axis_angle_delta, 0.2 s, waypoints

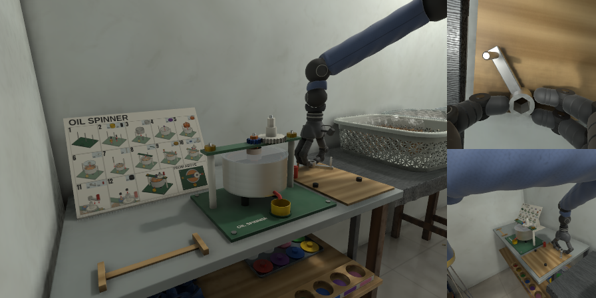R 740 -455 20, 0 3 -100, 29 96 3, 29, tips 0 -26 158, 15 25 160, -15 25 160. Base. Camera 348 505 353, 65 -72 -25, -75 -66 -4

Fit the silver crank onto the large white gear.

position: -0.1 0.1 -0.3; rotation: 0.35 -0.93 0.15 0.3; gripper: 2.4; thumb: 0.0 0.3 -0.1; index: 0.0 -0.2 -0.1; middle: 0.0 -0.3 -0.1
base: 0.0 0.0 0.0
